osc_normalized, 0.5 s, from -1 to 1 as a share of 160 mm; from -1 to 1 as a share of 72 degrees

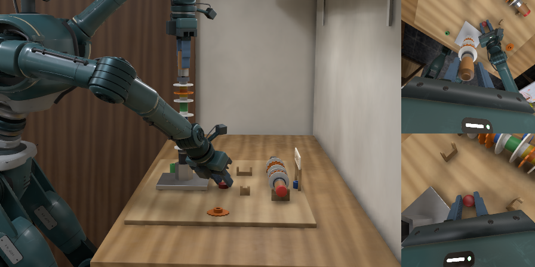R 560 -20 32, 40 59 -70, 83 -56 0, 27. L 448 5 352, -1 2 -100, 34 -94 -3, 39. Base. Camera 608 -1625 453, -7 98 -18, 100 7 0

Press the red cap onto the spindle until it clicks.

[0.000, 0.000, 0.000, 0.000, 0.000, 0.000, 1.00, 0.001, 0.002, 0.001, 0.009, -0.020, 0.813, 0.28, 0.000, 0.000, 0.000]
